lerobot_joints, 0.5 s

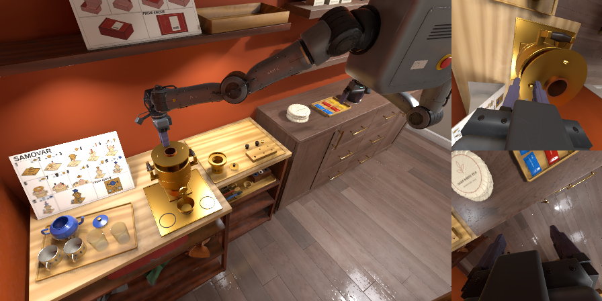R joints -15 6 -5 120 25 -96 -15, 367 -270 1066, 16 -1 -99, -7 -100 0, 94. L joints 21 48 47 29 -41 -86 -100, 274 786 1052, -20 -3 -98, -95 -22 20, 30. Torso joints 702. Base. Camera -565 763 1732, 71 -22 -67, -28 -96 3
{"right_j1.pos": -14.9, "right_j2.pos": 5.7, "right_j3.pos": -5.0, "right_j4.pos": 120.1, "right_j5.pos": 25.5, "right_j6.pos": -96.4, "right_j7.pos": -14.7, "right_grip.pos": 100, "left_j1.pos": 21.0, "left_j2.pos": 48.1, "left_j3.pos": 46.8, "left_j4.pos": 29.5, "left_j5.pos": -40.5, "left_j6.pos": -85.7, "left_j7.pos": -99.6, "left_grip.pos": 32, "t1.pos": 701.7, "forward.pos": 0.0, "left.pos": 0.0, "turn_left.pos": 0.0}

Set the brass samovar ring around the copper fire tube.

{"right_j1.pos": -14.9, "right_j2.pos": 5.7, "right_j3.pos": -5.0, "right_j4.pos": 120.1, "right_j5.pos": 25.5, "right_j6.pos": -96.4, "right_j7.pos": -14.6, "right_grip.pos": 100, "left_j1.pos": 22.3, "left_j2.pos": 48.9, "left_j3.pos": 43.7, "left_j4.pos": 25.9, "left_j5.pos": -36.7, "left_j6.pos": -83.0, "left_j7.pos": -102.3, "left_grip.pos": 21, "t1.pos": 701.8, "forward.pos": 0.0, "left.pos": -0.1, "turn_left.pos": 0.0}
